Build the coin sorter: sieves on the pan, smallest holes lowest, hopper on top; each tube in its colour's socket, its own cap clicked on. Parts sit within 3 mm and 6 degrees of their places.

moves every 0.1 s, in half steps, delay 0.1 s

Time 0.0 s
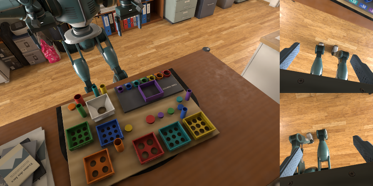C551 R382610423499600501416500445110e308568421 L481611445501600499416500445110e506567514

hold
B501501499
B505504497
B511509493
B518514489
B523519486
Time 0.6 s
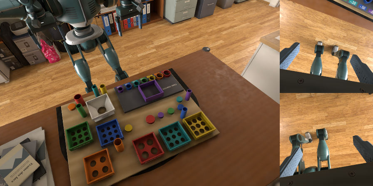C551 R384610422500600501416500447110e311568421 L483611443501600499416500446110e510567511

B528523483
B533526480
B538529477
B540532475
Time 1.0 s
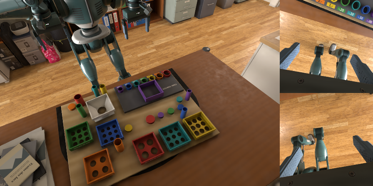C551 R393610417500600501413500451110e321568420 L493611433501600499413500451110e525567498

B543534474
B546536472
B548537471
B549538470
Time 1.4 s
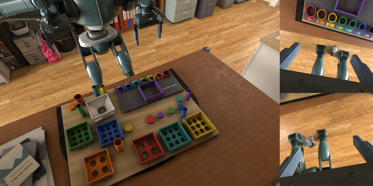C551 R407610409500600501409500458110e336568417 L507611417501600499409500458110e545567479

B550539470
B548538471
B547537471
B545535472
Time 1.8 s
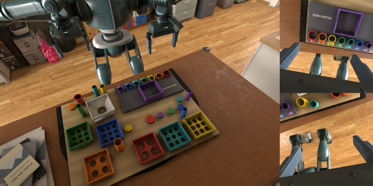C551 R421610399500600501406500466110e351568413 L522611398501600499406500466110e564567457

B543533474
B540531476
B535528478
B531525480
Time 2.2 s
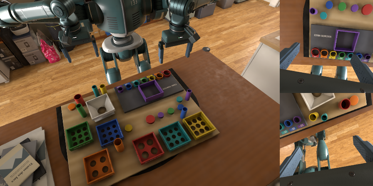C551 R432610389500600501404500473110e363568409 L533611380500600499404500473110e579567437

B526521484
B521517488
B516512491
B510508493
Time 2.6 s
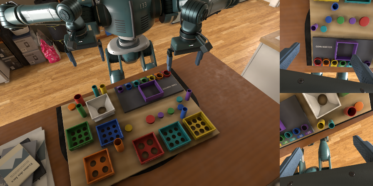C551 R438610382500600501403500477110e369568406 L539611370500600499403500477110e586567425

hold
hold
hold
hold
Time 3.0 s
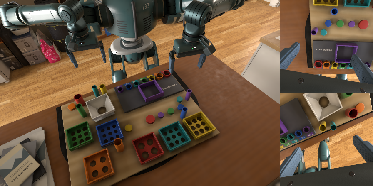C551 R439610382500600501402500478110e370568406 L539611368500600499402500478110e587567424

hold
hold
hold
E505508
E517527
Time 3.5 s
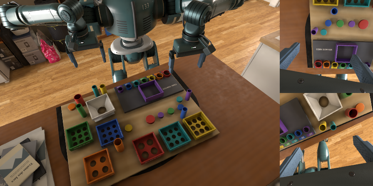C551 R439610382500600501402500478110e370568406 L539611368500600499402500478110e587567424

E531548
E537556
E529544
hold
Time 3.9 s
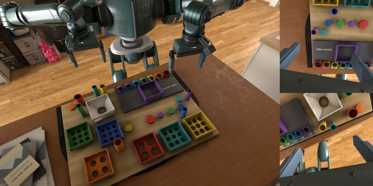C551 R439610382500600501402500478110e370568406 L539611368500600499402500478110e587567424

hold
hold
hold
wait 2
R484500485 L508520503500500500460
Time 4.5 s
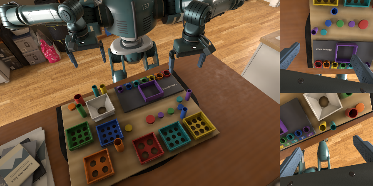C551 R439610382500600501402500478110e370568406 L539611368500600499402500478110e587567424

R467498470 L515542505500502500460
R449498454 L523566506500502500460
R439496444 L527576507500502500460
R432498437 L531584510500502500460
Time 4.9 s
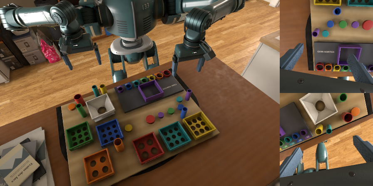C551 R432610375500600501402500478110e366572408 L543621369500600499402500479086e592573426

R428498434 L533588510500504500460
R430498437e490508508 L531586508500504500460e523536516
R433500441e495504507 L529584507500502500468e520530514
R448504452 L521568506498502500500
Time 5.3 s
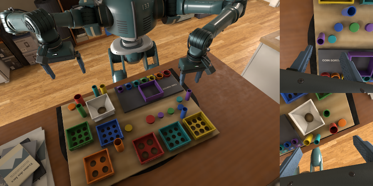C551 R417609362501600501402501478110e364575410 L549638371501600499402500481050e597581429

R462510465 L515552505
R479508480 L508528503
hold
L500500500
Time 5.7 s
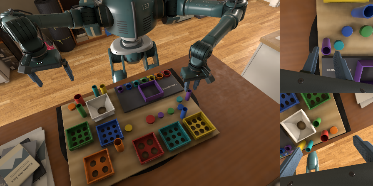C551 R410611355500600501402501478110e364576410 L552648372501600499402500482032e598584430

hold
hold
hold
L500508500
L500516500
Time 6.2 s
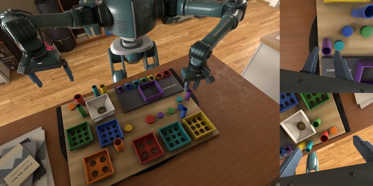C551 R411611355500600501402500478110e364576410 L552648372501600499402500482032e598584430

L500528500
L500534500
L500532500
L500522500
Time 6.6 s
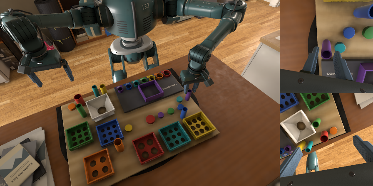C551 R411611355500600501402500478110e364576410 L552654372501600499402501482032e598587429

hold
hold
hold
L500500500502500500468
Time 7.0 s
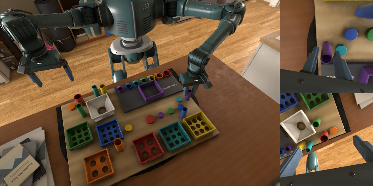C551 R411611355500600501402500478110e364576410 L552655372501600499402501482032e598588429

hold
hold
hold
hold
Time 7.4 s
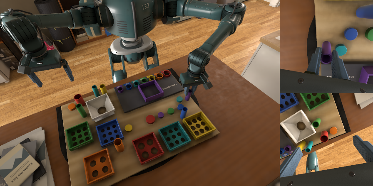C551 R411611355500600501402500478110e364576410 L552655372501600499402501482021e598588429

hold
L496486501
L491458503
L471438505
L439434509
L412450515e462466465
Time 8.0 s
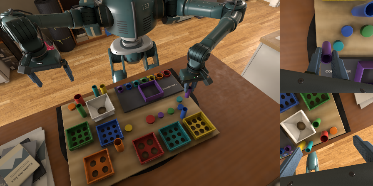C551 R411610355500600501402500478110e364576410 L549648372500600499402500482021e597585429

L395470518
L389488519
L387498518500500500500
L387500520
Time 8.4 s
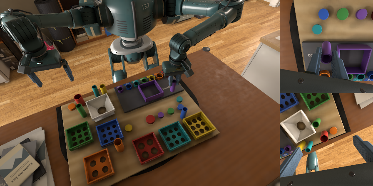C551 R411611355500600501402500478110e364576410 L526641376501600499402501482021e584579417

L385500520
L385500520e419490455
L385502520e414488460
L387500518
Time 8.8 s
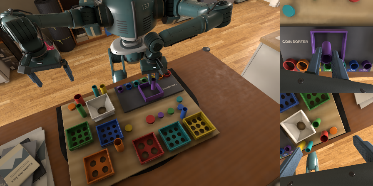C551 R411610355500600501402500478110e364576410 L502641380501600499402501482021e567577408

L387500518
L387502520
L387506520
L401514517
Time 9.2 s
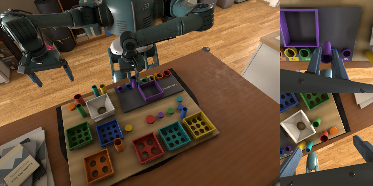C551 R411611355500600501402500478110e364576410 L479642383501600499402501482021e547578402

L425526513
L454526508
L481514503
hold
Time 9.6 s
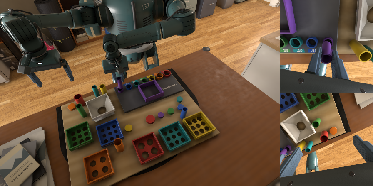C551 R410611355500600501402500478110e364576410 L465646386501600499402501482021e537580401

hold
hold
L500504498
L502512498
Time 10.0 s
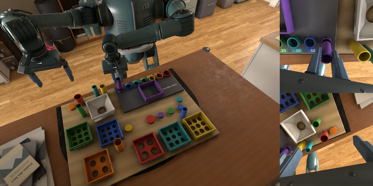C551 R411611355500600501402500478110e364576410 L465646385501600499402501482021e536581401

L502518498
L500520500
L500526500
L500534500
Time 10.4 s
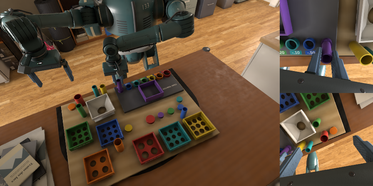C551 R411610356500600501402500478110e364576410 L465649385501600499402501482021e536582401

L500534500
L500526500500500500500
hold
hold
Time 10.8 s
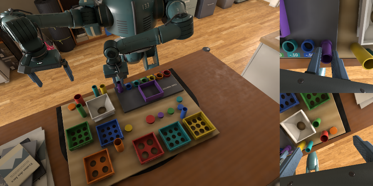C551 R411611356500600501402500478110e364576410 L465652385501600499402500482021e536584401

L500510500
L500504500
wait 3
L500504500500500500512
hold
hold
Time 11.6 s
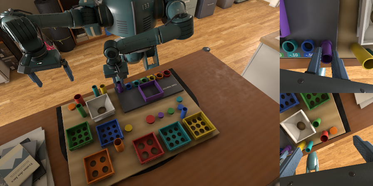C551 R411610356500600501402500478110e364576410 L465652385501600499402501482027e536584401

hold
L502486500
L502462498
L514438492
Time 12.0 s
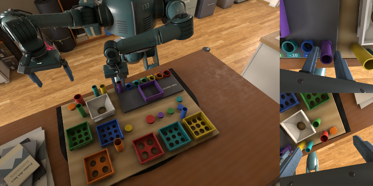C551 R411610355500600501402500478110e364576410 L465651385501600499402501482033e537582401

L529424483500502500500
L554432473
L574452460500504500500
L588480453500504500500
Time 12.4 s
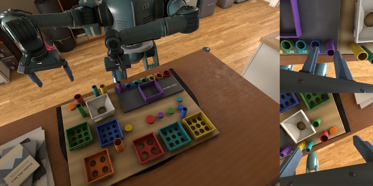C551 R411610355500600501402500478110e364576410 L473637381501600499402500483033e546576402

L592502451500506500500
L594514452e567504514
L594516450500504498500e560508515
L592516449500504498500e554514514
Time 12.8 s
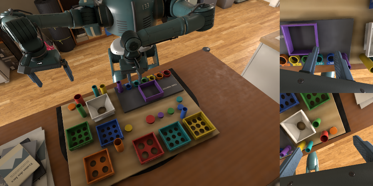C551 R411611355500600501402500478110e364576410 L489637373500600499401500486033e557577404

L592518449500506500500e554516516
L592518451
L592516451500504500500
L592516451500504498500
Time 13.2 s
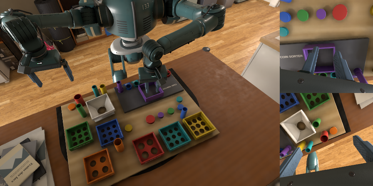C551 R411610355500600501402500478110e364576410 L511640361500600499401500489033e570581408

L592518451500506498500
L592518451
L592518451498504500500
L581520458498504500500
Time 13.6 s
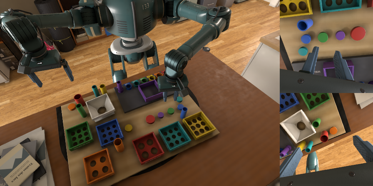C551 R411611355500600501402500478110e364576410 L531644351501600499400501493033e576585411

L563522467
L538518478500502500500
hold
L505502497
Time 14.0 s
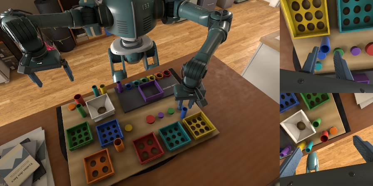C551 R411611355500600501402500478110e364576410 L542648345501600499400501495033e577587411

L500500500
hold
L498504502
L498510500
L500522500
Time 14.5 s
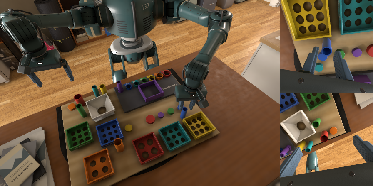C551 R411611355500600501402500478110e364576410 L542648346501600499400501495033e577588411

L500532500
L500532502
L498524500
L500514500
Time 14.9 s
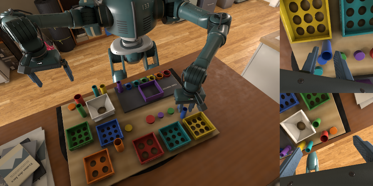C551 R411611355500600501402500478110e364576410 L542654345501600499400501495033e577591411

hold
hold
hold
L500500500500500500467
hold
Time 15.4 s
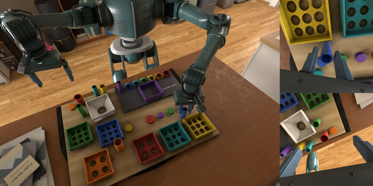C551 R411611355500600501402500478110e364576410 L542655345501600499400501495033e577591411

hold
hold
hold
hold
L495488503
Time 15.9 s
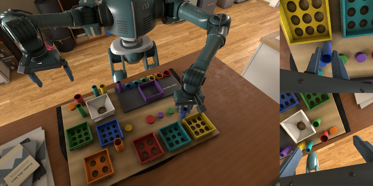C551 R411611355500600501402500478110e364576410 L542655345501600499400501495023e577591411

L486466508500502498500
L468450521500504498500
L442452538500506500500
L423462553500508500500
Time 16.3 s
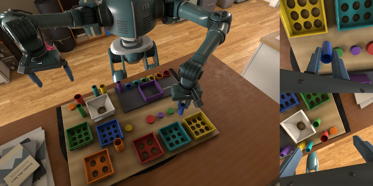C551 R411611355500600501402500478110e364576410 L536647350502600499400502497023e577587411

L416472558500510500500e487472496
L412478561502510500500
L410482561502510502500
L412484561500510502500
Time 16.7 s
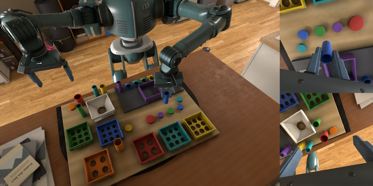C551 R411611355500600501402500478110e364576410 L518642362502600499400502504023e574582410

L412484559500510500500
L412484559500510500500
L412486559502510500500
L410486561502510500500
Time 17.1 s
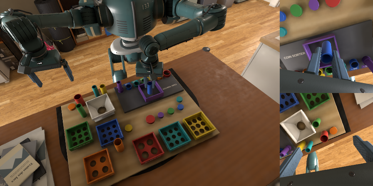C551 R411611355500600501402500478110e364576410 L499639374501600499401502512023e565579407

L412486559500510500500
L414498560500510500500
L416518558500510502500e436500484
L433536547e445506488
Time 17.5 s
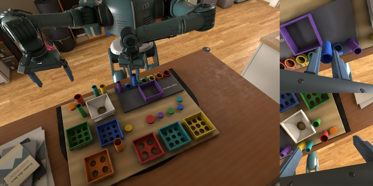C551 R411611355500600501402500478110e364576410 L481639386501600498402502519023e553578403

L459548527500504500500e467520490
L482540511e483520493
L493522505
hold
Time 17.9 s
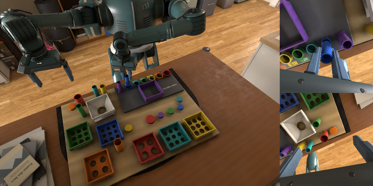C551 R411610355500600501402500478110e364576410 L475647390501600498402502520023e547581402

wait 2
L502502500
L502506500
L502514500
L500520500
